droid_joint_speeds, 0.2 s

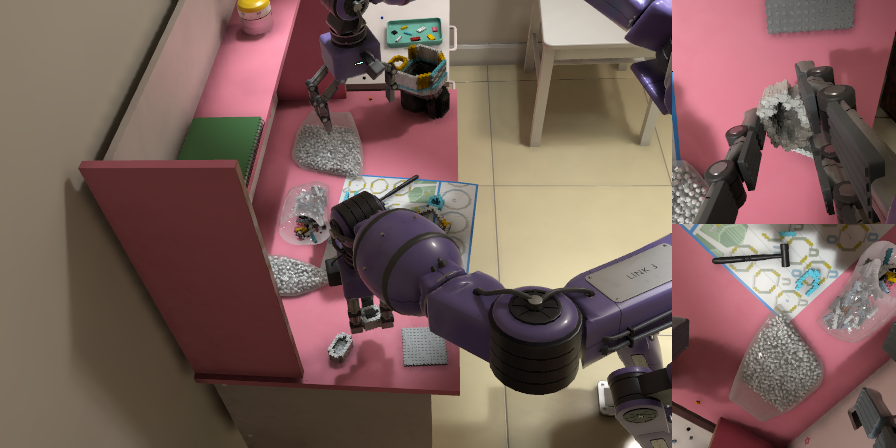R joints 143 69 -107 78 -66 83 -83, 699 -219 232, 0 0 -100, 89 45 0, 128. L joints 121 65 -91 92 96 -76 67, 658 147 81, 1 0 -100, -24 97 0, 31. Torso joints 293. Camera 530 787 1074, 16 -64 -75, -99 -11 -12

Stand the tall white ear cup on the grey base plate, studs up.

[0.00, -0.01, 0.00, 0.00, 0.00, 0.00, 0.00, 0.00, -0.14, 0.49, 0.04, 0.96, -0.21, 0.13, -0.31, 0.77, -0.001]
